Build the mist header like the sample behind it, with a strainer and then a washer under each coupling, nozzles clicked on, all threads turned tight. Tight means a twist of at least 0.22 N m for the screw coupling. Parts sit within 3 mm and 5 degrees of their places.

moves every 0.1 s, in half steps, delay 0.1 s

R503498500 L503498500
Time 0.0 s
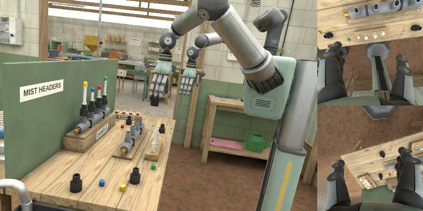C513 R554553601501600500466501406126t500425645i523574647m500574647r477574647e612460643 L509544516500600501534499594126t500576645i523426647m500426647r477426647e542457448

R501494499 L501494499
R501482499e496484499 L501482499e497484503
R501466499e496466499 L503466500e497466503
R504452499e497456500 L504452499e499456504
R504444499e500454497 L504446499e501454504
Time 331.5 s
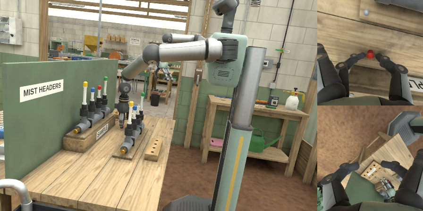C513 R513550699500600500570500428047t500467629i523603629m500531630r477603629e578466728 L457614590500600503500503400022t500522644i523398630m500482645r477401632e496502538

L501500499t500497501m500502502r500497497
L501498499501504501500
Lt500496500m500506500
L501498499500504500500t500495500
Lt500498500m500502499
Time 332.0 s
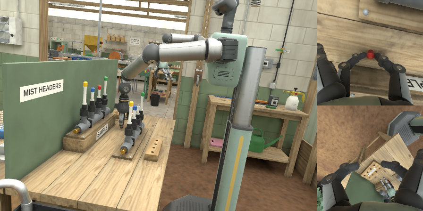C513 R513550699500600500570500428047t500467629i523603629m500531630r477603629e578466728 L457615590500600503497503400016t500519645i523397629m500485647r477401632e496502538

L503498497500502500500t500492497i500503502m500514494r500498498
L503494497500504500500t500483492i500506505m500527485r500501501
L503472497t500477489i500506505m500534480r500504503
L503442497t500477489i500506505m500534480r500506504
L501414496t500477489i500506505m500534480r500506505
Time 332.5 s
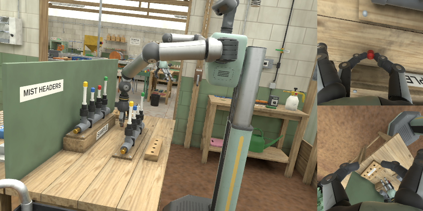C513 R513550699500600500570500428047t500467629i523603629m500531630r477603629e578466728 L457609590500600503495503400012t500517644i523403634m500487646r477405636e495498536

L501396496500502500500i500507505r500507504
L503388494500512500500i500507504r500507504
L507390493500522500500i500507504r500507504e500424483
L510390485500530500500i500507504r500507504
L517392475499532499500i500507504r500507504
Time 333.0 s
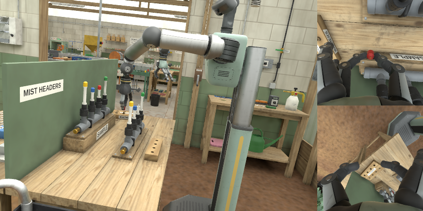C513 R513550699500600500570500428047t500467629i523603629m500531630r477603629e578466728 L458580589500600504480503402012t500517644i523413640m500487646r477415642e494479528

L522396465499534499500i500507504r500506503
L527404456500534500500i500507503
L536414445500534500500
L542422437499536499500r500502501e529430441
L546440430499538499500e536430442
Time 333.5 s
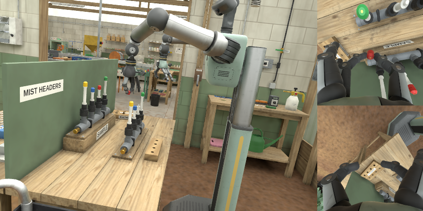C513 R513550698500600500570500428047t500467629i523603629m500531630r477603629e578466728 L466555577501600503449503414012t500517644i523422645m500487646r477421645e500460512

L549456427500536497500e536450434
L550480425500536497500
L547504425500536500500
L542532434500536500500
L534548447499536499500
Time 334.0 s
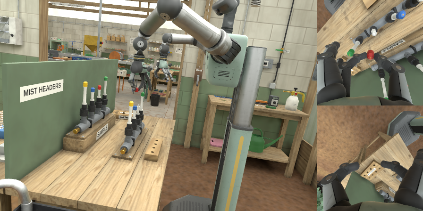C513 R513550698500600500570500428047t500467629i523603629m500531630r477603629e578466728 L479552558502600503423503437012t500517644i523423645m500487646r477422645e509455493

L524554465499530499500
L513546482500520500500
L507526493500510500500
hold
hold
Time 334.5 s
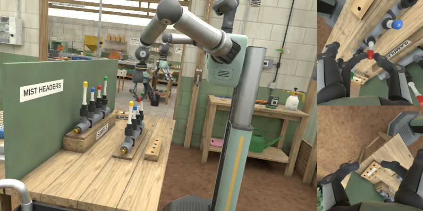C513 R513550699500600500570500428047t500467629i523603629m500531630r477603629e578466728 L482562553503600502413503450012t500517644i523423645m500487646r477422645e508459490

hold
L501510499
L500520497
L500518497
L501512499
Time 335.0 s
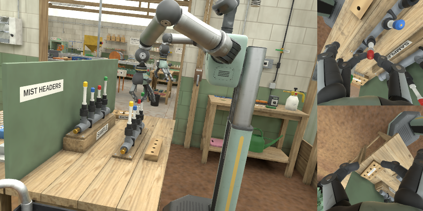C513 R513550699500600500570500428047t500467629i523603629m500531630r477603629e578466728 L482565553503600501413503450012t500517644i523423645m500487646r477422645e508461491

L503510497
L503510497
hold
hold
L503504497
hold
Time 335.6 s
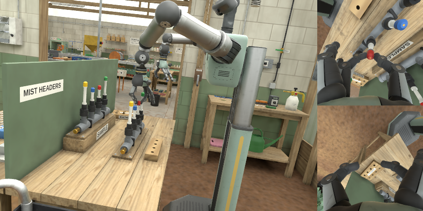C513 R513550699500600500570500428047t500467629i523603629m500531630r477603629e578466728 L482566553502600501413503450012t500516644i523423645m500487646r477422645e507462491

hold
L503506497
L504510496
L504512496
L506514494500500500500
hold
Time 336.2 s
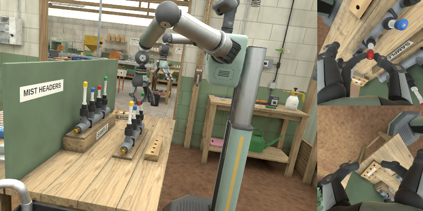C513 R513550699500600500570500428047t500467629i523603629m500531630r477603629e578466728 L482567553502600502413502450012t500516644i523423645m500487646r477422645e507462490

Lt500478489m500534482
hold
L504512496
Lt500475487m500539476
L504514496t500473485m500543472
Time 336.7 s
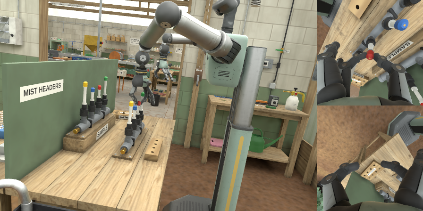C513 R513550699500600500570500428047t500467629i523603629m500531630r477603629e578466728 L482567553502600502413502450012t500515643i523423645m500486646r477422645e507462490

L506514494t500472484m500544470
L506516494
Lt500473485
hold
hold
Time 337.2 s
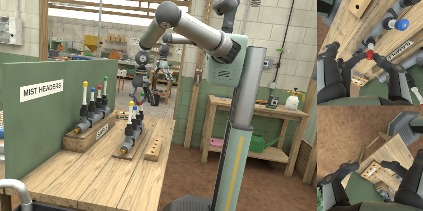C513 R513550699500600500570500428047t500467629i523603629m500531630r477603629e578466728 L482567553502600502413502450011t500515643i523423645m500486646r477422645e507463490

L506508494t500486494m500526488
L506502494499498499500t500499500m500501500
L504500493499496499500t500501500m500500501
L504498496500496500500m500500499
L504500496500496500500m500501499
L503504497t500501500i500498499m500500499r500498499
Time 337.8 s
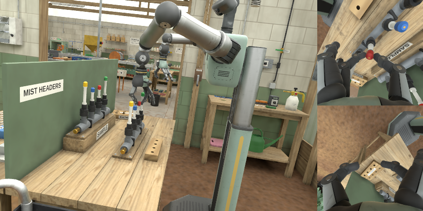C513 R513550699500600500570500428047t500467629i523603629m500531630r477603629e578466728 L482567552502600501415502448016t500517643i523423645m500483647r477422645e507463490

L501522499499500501500t500505500i500497499m500496500r500497499
L501544501500504503500t500512501i500486493m500490500r500487493
L499560501500506503500t500517501i500483491m500487500r500484490
L500570500500504503500t500516501i500484490m500487500r500483489
L501566499t500511501i500489492m500491500r500488491
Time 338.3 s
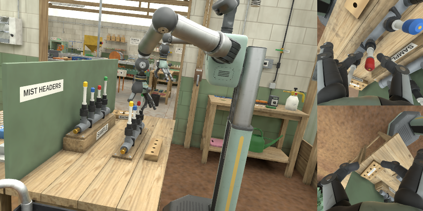C513 R513550699500600500570500428047t500467629i523603629m500531630r477603629e578466728 L482580553501600500413501450042t500530644i523405636m500471646r477407637e504470493

L503554500t500505501r500491493
L503538500i500493494
L503522500i500496496
L501516499i500497497r500497497
L503520497
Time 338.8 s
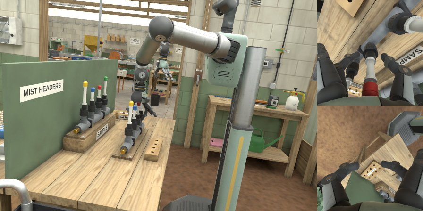C513 R513550699500600500570500428047t500467629i523603629m500531630r477603629e578466728 L482589553500600500413500450051t500536645i523399630m500467646r477399630e502476494

L501526496e496528504
L501530496r500497497e496532501
L503528494e497528500
hold
hold
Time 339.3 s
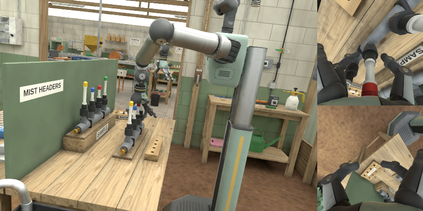C513 R513550699500600500570500428047t500467629i523603629m500531630r477603629e577466728 L482590553499600501413500450051t500536645i523398629m500467646r477400631e502479493

hold
L504498496t500502500m500498500
L504472496t500505500m500494500
L501436496t500509500m500491500
L504406496m500492500
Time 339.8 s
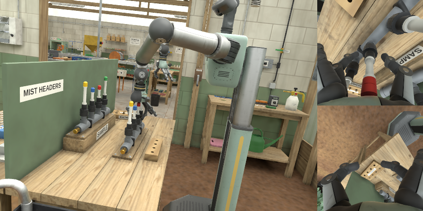C513 R512550699501600500570500428047t500467629i523603629m500531630r477603629e578466728 L482584553500600501413501450059t500539645i523398629m500462647r477400631e503475492

L506394497e518438487
L504396496
L503400489
L503406477e531440483
L507412456e544434474
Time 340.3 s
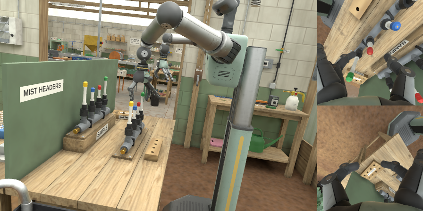C513 R513550699500600500570500428047t500467629i523603629m500531630r477603629e578466728 L482556551500600501413500450069t500544645i523398629m500457646r477400631e511459486

L515422438
L518434424499500501500e557466447
L518444418e561470448
L518452412499500499500e563486444
L518462412e560494447
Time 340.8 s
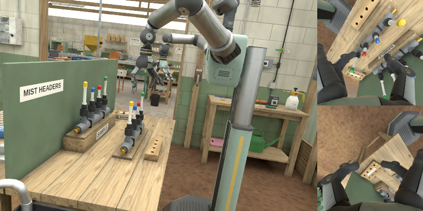C513 R513550698500600500570500428047t500467629i523603629m500531630r477603629e578466728 L487539531499600501413500450069t500544645i523398629m500457646r477400631e528450471

L515480427e550492462
L512494446
L509500472
hold
hold
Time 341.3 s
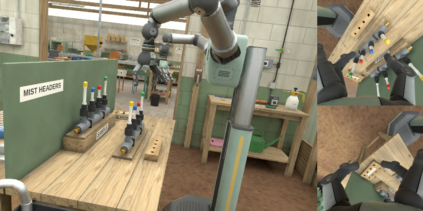C513 R513550698500600500570500428047t500467629i523603629m500531630r477603629e578466728 L489536519500600501413500450069t500544645i523398629m500457646r477400631e536451464

hold
L501498499
L503498497
hold
hold
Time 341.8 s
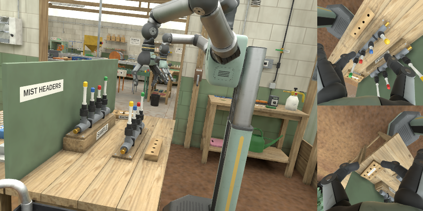C513 R513550698500600500570500428047t500467629i523603629m500531630r477603629e578466728 L489536519500600500413500450069t500544645i523398629m500457646r477400631e536451464

hold
hold
hold
hold
hold
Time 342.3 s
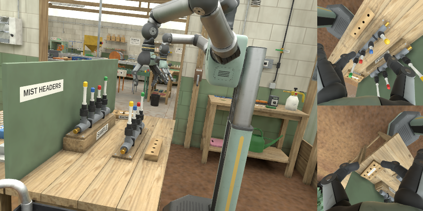C513 R513550698500600500570500428047t500467629i523603629m500531630r477603629e578466728 L489536519500600500413500450069t500544645i523398629m500457646r477400631e536451464

hold
hold
hold
hold
hold
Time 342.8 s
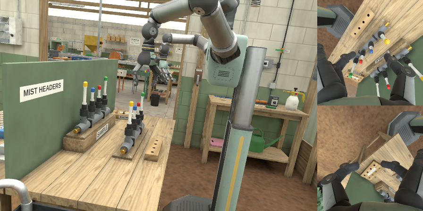C513 R513550698500600500570500428047t500467629i523603629m500531630r477603629e578466728 L489536519500600500413500450069t500544645i523398629m500457646r477400631e536451464

done
